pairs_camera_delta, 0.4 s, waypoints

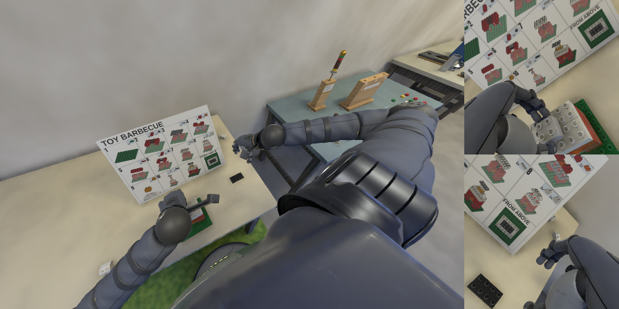R 46 6 670, -1 60 80, -65 -61 46, 56, tips 15 12 124, 23 82 125, 6 84 125, -10 40 66, -22 39 60. L -166 191 543, 0 60 80, 53 68 -51, 35, tips 14 -20 124, 23 -70 125, 6 -70 125, -10 -42 56, -22 -41 51. Base. Head -37 53. Camera 663, 0 -60 -80

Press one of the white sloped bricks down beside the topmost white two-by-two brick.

R: position x=+0 y=+0 z=+0 grip=-10 thumb thumb_x=+0 thumb_y=+4 thumb_z=+0 index index_x=+0 index_y=-3 index_z=+0 middle middle_x=+0 middle_y=-5 middle_z=+0 ring ring_x=+0 ring_y=+0 ring_z=+0 little little_x=+0 little_y=+1 little_z=-1 | L: position x=-53 y=-30 z=-34 rotation rx=+0.2 ry=+7.0 rz=+9.2 grip=+17 thumb thumb_x=+1 thumb_y=+7 thumb_z=+0 index index_x=+0 index_y=-9 index_z=+0 middle middle_x=+0 middle_y=-9 middle_z=+0 ring ring_x=+0 ring_y=+2 ring_z=+8 little little_x=+1 little_y=+2 little_z=+6 | base forward=+0 left=+0 turn_left=+0.0 | head pan=+0.1 tilt=-0.1
